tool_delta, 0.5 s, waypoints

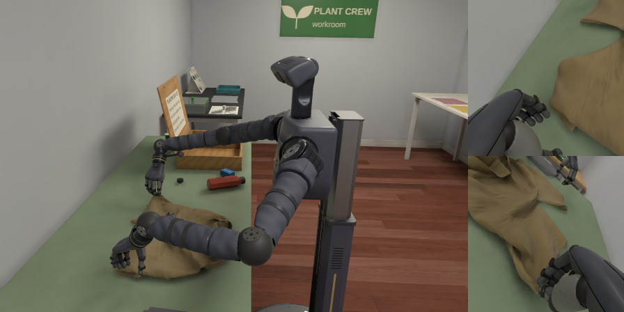R -337 742 1578, -1 100 -5, -12 -5 -99, 0, tips 15 47 121, 22 56 125, 4 54 124, -13 51 121, -28 52 109. L -305 721 991, -1 100 0, 81 1 -59, 50, tips 15 -15 125, 21 -79 125, 4 -79 125, -12 -80 121, -27 -82 110. Base. Camera 1588, 1 33 94, 100 -2 0

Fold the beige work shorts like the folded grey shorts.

R500500500t502514493i498487494m500495498r500500500l500500500 L511492501502500464499t500500500i500500500m500500500r500500500 B500500500
